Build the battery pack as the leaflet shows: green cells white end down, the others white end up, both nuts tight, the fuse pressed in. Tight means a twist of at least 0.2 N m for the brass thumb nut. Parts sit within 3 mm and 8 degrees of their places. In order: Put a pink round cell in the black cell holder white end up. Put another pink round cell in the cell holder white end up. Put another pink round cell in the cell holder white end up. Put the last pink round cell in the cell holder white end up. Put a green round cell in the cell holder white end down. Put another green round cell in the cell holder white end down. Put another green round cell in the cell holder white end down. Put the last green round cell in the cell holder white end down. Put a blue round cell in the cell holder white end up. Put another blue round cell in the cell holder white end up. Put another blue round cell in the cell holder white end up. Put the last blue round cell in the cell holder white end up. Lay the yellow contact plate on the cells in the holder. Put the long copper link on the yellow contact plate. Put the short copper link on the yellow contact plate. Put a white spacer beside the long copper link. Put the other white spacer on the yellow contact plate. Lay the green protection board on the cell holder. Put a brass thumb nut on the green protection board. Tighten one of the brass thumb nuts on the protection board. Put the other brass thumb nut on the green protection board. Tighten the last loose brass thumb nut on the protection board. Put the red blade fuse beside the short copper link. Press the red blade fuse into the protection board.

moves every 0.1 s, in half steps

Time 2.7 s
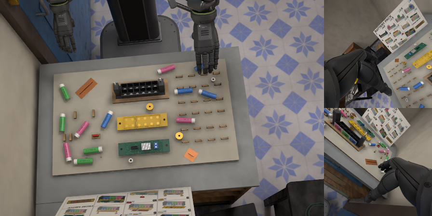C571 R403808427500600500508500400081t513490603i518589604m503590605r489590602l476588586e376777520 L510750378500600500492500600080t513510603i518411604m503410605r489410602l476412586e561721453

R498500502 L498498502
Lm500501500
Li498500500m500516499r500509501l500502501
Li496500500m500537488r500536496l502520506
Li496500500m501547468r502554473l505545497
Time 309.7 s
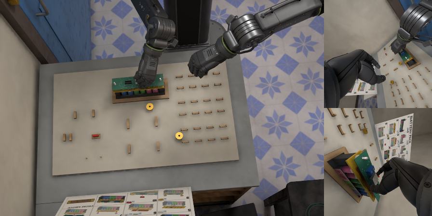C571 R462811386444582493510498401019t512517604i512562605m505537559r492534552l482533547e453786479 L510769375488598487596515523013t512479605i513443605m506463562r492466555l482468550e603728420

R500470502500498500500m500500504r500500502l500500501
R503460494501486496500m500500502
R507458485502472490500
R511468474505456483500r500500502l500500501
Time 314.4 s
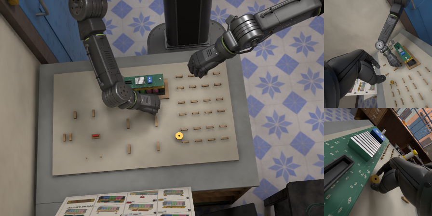C571 R470834370500600500600500508011t513522604i513554605m506537559r492533553l483533547e425766432 L510769375488598487596515523013t512479605i513443605m506463562r492466555l482468550e603728420

R500484502m500500497r500500498l500500498
R499480504
R502480502m500500497r500500498l500500498
R502482502
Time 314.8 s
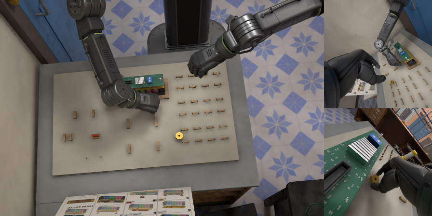C571 R469831370499600500600501508011t513522604i513554605m506537556r492533551l482533545e424765432 L510769375488598487596515523013t512479605i513443605m506463562r492466555l482468550e603728420

hold
Rm500501498r500501498l500501499
hold
hold
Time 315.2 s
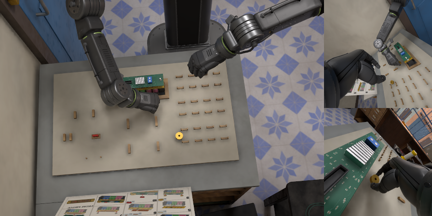C571 R470830370500600500600500508011t513522604i513554605m506538553r492534548l482534544e424765432 L510769375488598487596515523013t512479605i513443605m506463562r492466555l482468550e603728420

hold
hold
R501498504r499501499l500501499
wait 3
R502482502
R504460503
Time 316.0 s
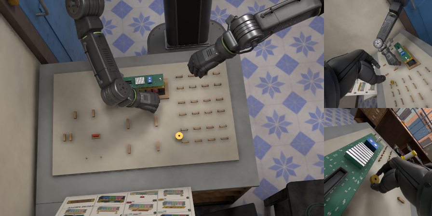C571 R470828370500600500600500508011t513522604i513554605m506538553r491535547l482535543e423765432 L510769375488598487596515523013t512479605i513443605m506463562r492466555l482468550e603728420

R509430508e465472493
R515406519502500500500e447456492
R528394544504500499500e437450498
R539396571506500499500
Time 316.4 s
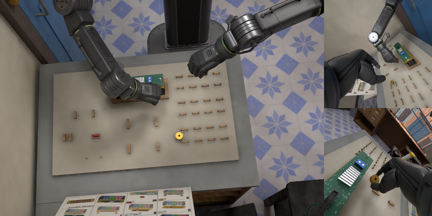C571 R472816372499600500600501507011t513522604i513554605m506538553r491535547l482535543e415759432 L510769375488598487596515523013t512479605i513443605m506463562r492466555l482468550e603728420

R547420586
R547448586506500499500
R537480564
R523502539
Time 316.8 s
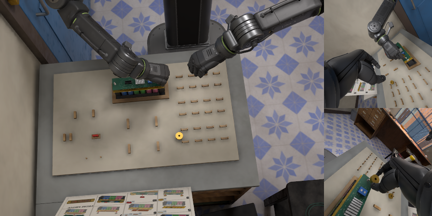C571 R479806386499600502600501507011t513522604i513554605m506538553r491535547l482535543e409756436 L510769375488598487596515523013t512479605i513443605m506463562r492466555l482468550e603728420

R511510518
hold
hold
hold
hold
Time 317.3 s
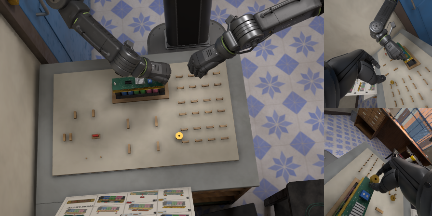C571 R480807387500600503600500507011t513522604i513554605m506538553r491535547l482535543e409757437 L510769375488598487596515523013t512479605i513443605m506463562r492466555l482468550e603728420

R498500502
R494500501498500498500
R494502501499500496500
R496506501
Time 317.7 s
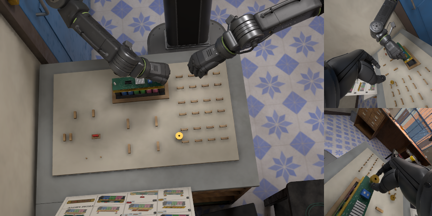C571 R479807387501600503600499507011t513522604i513554605m506538553r491535547l482535543e408757437 L510769375488598487596515523013t512479605i513443605m506463562r492466555l482468550e603728420

R497510504
R499510504
R502508502
R502506502
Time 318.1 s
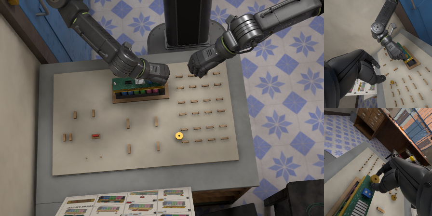C571 R479809387502600503600498507011t513522604i513554605m506538553r491535547l482535543e409758438 L510769375488598487596515523013t512479605i513443605m506463562r492466555l482468550e603728420

R502506502
R500508502
hold
hold
R502502502
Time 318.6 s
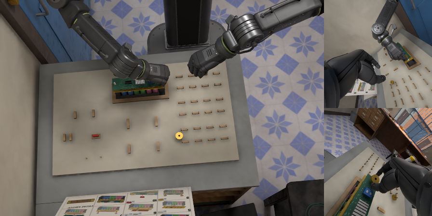C571 R479810387501600503600498507011t513522604i513554605m506538553r491535547l482535543e409758438 L510769375488598487596515523013t512479605i513443605m506463562r492466555l482468550e603728420

hold
R500498502
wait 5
R500500502500508500500
R502498502500518500500
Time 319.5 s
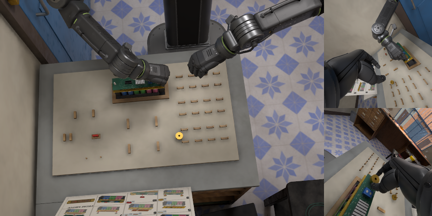C571 R479810387501600503600498507011t513522604i513554605m506538553r491535547l482535543e409758438 L510769375488598487596515523013t512479605i513443605m506463562r492466555l482468550e603728420

R502498502498536502500
R500496502496556501500t503509498r500501499
R500496502496574501500
R500496502496588501500
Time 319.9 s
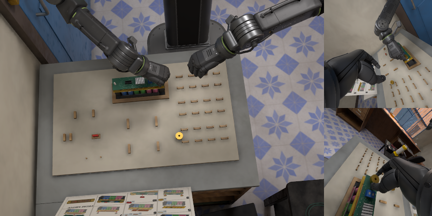C571 R479810387501600501598500479011t513522604i513554605m506538553r491536547l482535543e406758443 L510769375488598487596515523013t512479605i513443605m506463562r492466555l482468550e603728420

R498496502498596502500
R498496502498600502500
R496496501498604502500e529554559
R495496503498604500500
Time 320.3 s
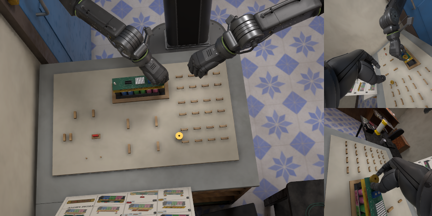C571 R479810387500600501572501431011t514522604i513554605m506538553r491536547l482535543e406763451 L510769375488598487596515523013t512479605i513443605m506463562r492466555l482468550e603728420

R497498504498604500500
R499500506498598500500
R501500506498572502500
hold
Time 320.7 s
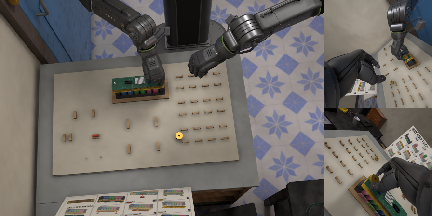C571 R478810387501600500531500405011t514522604i513554605m506538553r491536547l482535543e416773460 L510769375488598487596515523013t512479605i513443605m506463562r492466555l482468550e603728420

hold
hold
hold
Rt501509498
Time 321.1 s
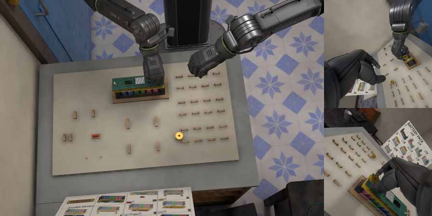C571 R478810387500600500520500402011t514522604i513555605m506538553r491536547l482535543e418775461 L510769375488598487596515523013t512479605i513443605m506463562r492466555l482468550e603728420

Rt501505499i501495499m500500501r500500501l500500501
Rt500496500i500504500m500500502
Rt499495500i502504500r500499502l500499502
Rt494497500i506503500m500500502r500499502
Rt488501500i511498500m500500502l501499502
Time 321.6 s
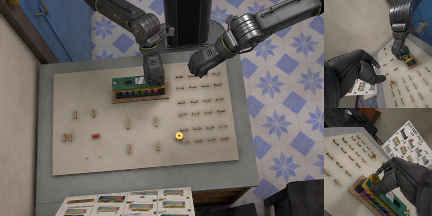C571 R478810387500600500520500402017t510519604i517559606m506538555r492535549l482534545e418775461 L510769375488598487596515523013t512479605i513443605m506463562r492466555l482468550e603728420

Rt486505500i513495500r500500502
Rt491507500i509493500m500500502
Rt499509500i502492499l500500501
Rt506511499i495489497
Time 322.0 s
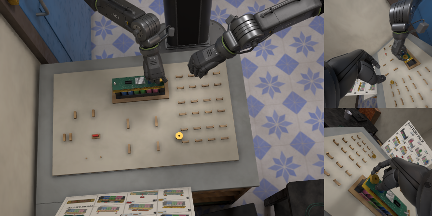C571 R478810387500600500520500402005t500527604i527551605m506538557r492535551l482533546e418775461 L510769375488598487596515523013t512479605i513443605m506463562r492466555l482468550e603728420

Rt509512499i492488497
Rt509507499i493490497m500500501
Rt509506499i494491497r500500501
Rt510506499
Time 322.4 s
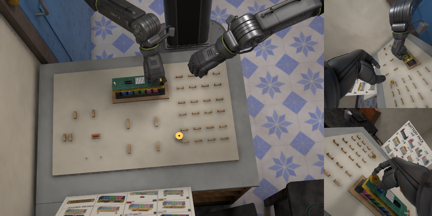C571 R479810387500600500520500402004t503527605i524551606m506538558r492535551l482533546e418775461 L510769375488598487596515523013t512479605i513443605m506463562r492466555l482468550e603728420

Rt510507498i494491496
R500500502t510508498i493491496l501500501
Rt511509497i493490496
Rt510510497i494489496
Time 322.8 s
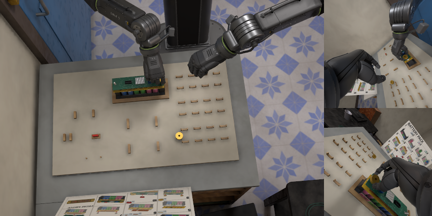C571 R479810387500600500520500402009t509524605i518554606m506538558r492535552l482533547e418775461 L510769375488598487596515523013t512479605i513443605m506463562r492466555l482468550e603728420

Rt510511496i496488496
hold
Rt503499500i498501500
Rt502496500i499504500
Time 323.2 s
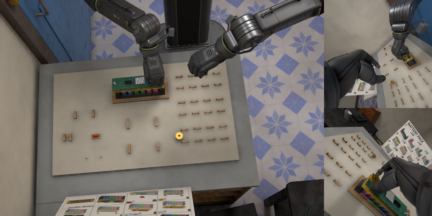C571 R478810387500600500520500402011t514522605i513555606m506538558r492535552l482533547e418775461 L510769375488598487596515523013t512479605i513443605m506463562r492466555l482468550e603728420

Rt500496500i499505500
Rt496497500i503503500
Rt489500500i509500500
Rt485504500i514495500
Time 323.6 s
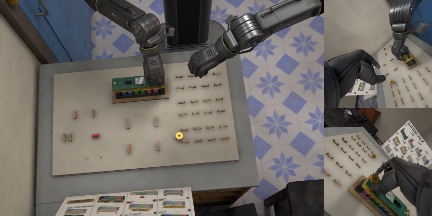C571 R478810387500600500520500402017t508519605i518558606m506538558r492535552l482533547e418775461 L510769375488598487596515523013t512479605i513443605m506463562r492466555l482468550e603728420

Rt487507500i513493500
Rt495508499i506492499
Rt503511499i498490498
Rt509512499i493488497
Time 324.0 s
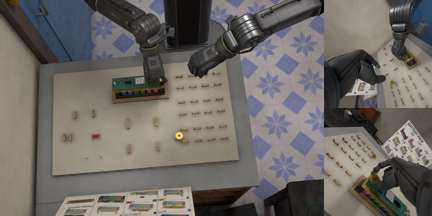C571 R478810387500600500520500402004t501528604i527550605m506538558r492535552l482533547e418775461 L510769375488598487596515523013t512479605i513443605m506463562r492466555l482468550e603728420

Rt510508499i493490497
hold
Rt509507499i494491497
Rt510507498i494491496
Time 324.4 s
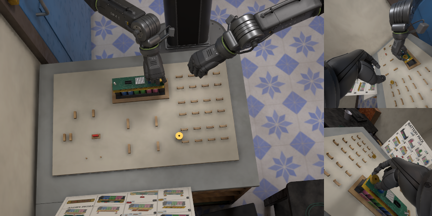C571 R479810387500600500520500402005t503527605i524551606m506538558r492535552l482533547e418775461 L510769375488598487596515523013t512479605i513443605m506463562r492466555l482468550e603728420

Rt511507498i493491496
Rt511508497i493490496
Rt511510497i493490496
Rt510511496
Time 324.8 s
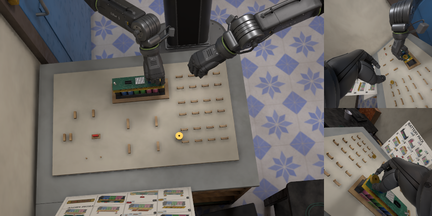C571 R479810387500600500520500402011t509523605i516554606m506538558r492535552l482533547e418775461 L510769375488598487596515523013t512479605i513443605m506463562r492466555l482468550e603728420

Rt509513496i497488496
Rt505500500i498500500
Rt503498500i498502500
Rt502496500i499504500
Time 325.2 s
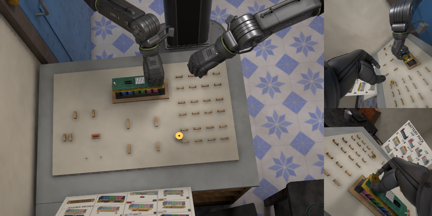C571 R478810387500600500520500402013t514521605i513556606m506538558r492535552l482533547e418775461 L510769375488598487596515523013t512479605i513443605m506463562r492466555l482468550e603728420

Rt499497500i502503500
Rt492499500i507501500
Rt486503500i512497500
Rt485506500i514494500
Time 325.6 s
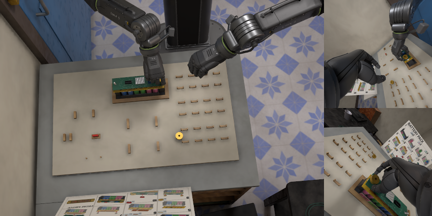C571 R478810387500600500520500402015t505520605i522557606m506538558r492535552l482533547e418775461 L510769375488598487596515523013t512479605i513443605m506463562r492466555l482468550e603728420

Rt491508499i509493499
Rt500509499i501491498
Rt507512499i494489497
Rt509512499i492488497
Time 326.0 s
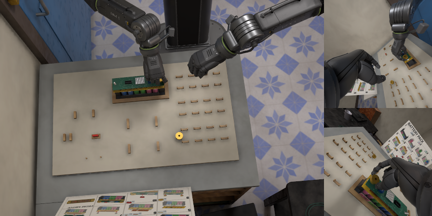C571 R479810387500600500520500402004t501528604i527551605m506538558r492535552l482533547e418775461 L510769375488598487596515523013t512479605i513443605m506463562r492466555l482468550e603728420

Rt510507500i494490498
Rt510506499i494490497
Rt511506498i494490496
Rt511507498i493490496
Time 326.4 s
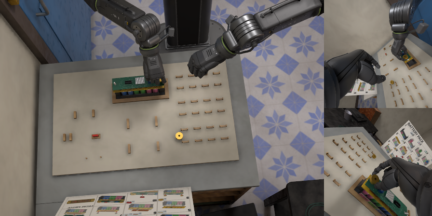C571 R478810387500600500520500402006t504526604i523552606m506538558r492535552l482533547e418775461 L510769375488598487596515523013t512479605i513443605m506463562r492466555l482468550e603728420

Rt511508497i493490495
Rt511509497i494489496
Rt511510497i495489496
Rt510511497i497488496
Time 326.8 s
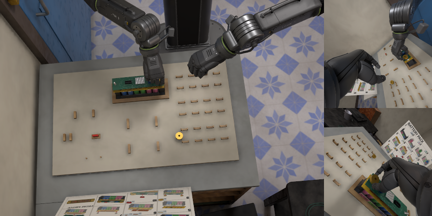C571 R478810387500600500520500402010t510523604i515555606m506538558r492535552l482533547e418775461 L510769375488598487596515523013t512479605i513443605m506463562r492466555l482468550e603728420

hold
Rt504498500i498501500
Rt503495500i498504500
Rt502495500i500504500
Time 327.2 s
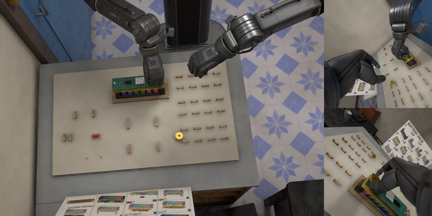C571 R478810387500600500520500402015t514520605i512557606m506538558r492535552l482533547e418775461 L510769375488598487596515523013t512479605i513443605m506463562r492466555l482468550e603728420

Rt496497500i505502500
Rt489501500i511499500
Rt485505500i514495500
Rt488508500i511493500
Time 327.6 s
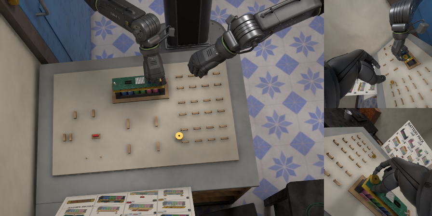C571 R478810387500600500520500402013t502521605i525556606m506538558r492535552l482533547e418775461 L510769375488598487596515523013t512479605i513443605m506463562r492466555l482468550e603728420

Rt496509499i504492499
Rt504511499i496489498
Rt509512498i493488496
Rt510507500i493490497
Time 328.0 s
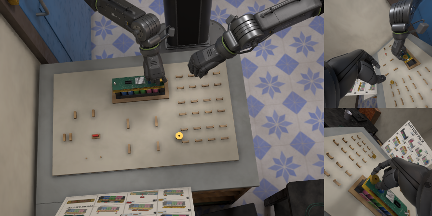C571 R479810387500600500520500402003t501529604i526550605m506538558r492535552l482533547e418775461 L510769375488598487596515523013t512479605i513443605m506463562r492466555l482468550e603728420

hold
Rt510506499i494491497
Rt510507498i494491496
Rt510508497i493490496
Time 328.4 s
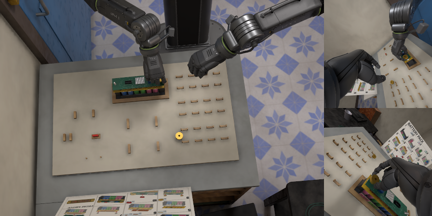C571 R478810387500600500520500402007t505526605i522553606m506538558r492535552l482533547e418775461 L510769375488598487596515523013t512479605i513443605m506463562r492466555l482468550e603728420

Rt511509497i493490496
Rt510510497i494489496
Rt509511496i495488496
Rt508512496
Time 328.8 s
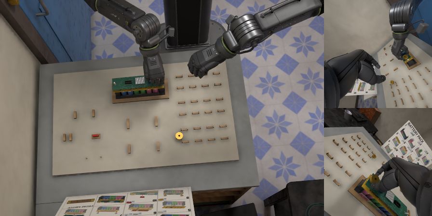C571 R478810387500600500520500402011t513523605i513555606m506538558r492535552l482533547e418775461 L510769375488598487596515523013t512479605i513443605m506463562r492466555l482468550e603728420

Rt503499500i498500500
Rt502496500i500503500
Rt501495500i500504500
Rt497497500i502503500
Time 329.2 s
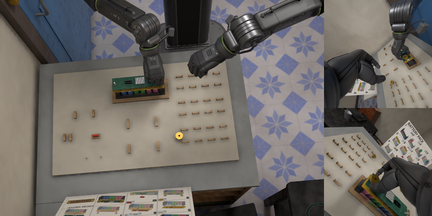C571 R478810387500600500520500402016t515519605i513558606m506538558r492535552l482533547e418775461 L510769375488598487596515523013t512479605i513443605m506463562r492466555l482468550e603728420

Rt490499500i508501500
R500500502t485504500i513497500
Rt486507500i514494500
Rt493508499i508492499
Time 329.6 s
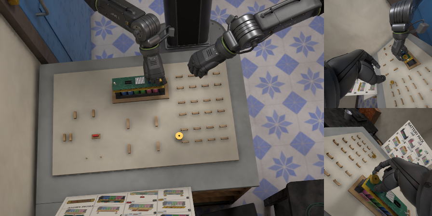C571 R478810387500600500520500402011t500522605i527555606m506538558r492535552l482533547e418775461 L510769375488598487596515523013t512479605i513443605m506463562r492466555l482468550e603728420

Rt501510499i499490498
Rt508512499i493488497
Rt509511499i493488497
Rt509506499i494491497
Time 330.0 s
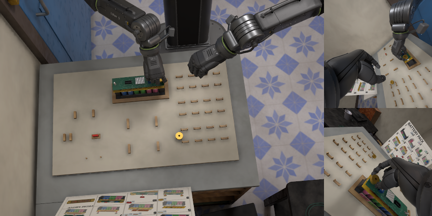C571 R479810387500600500520500402002t502529604i526550606m506538558r492535552l482533547e418775461 L510769375488598487596515523013t512479605i513443605m506463562r492466555l482468550e603728420

Rt510506499
Ri493492496
Rt511507498i493491496
Rt511508497i493491496
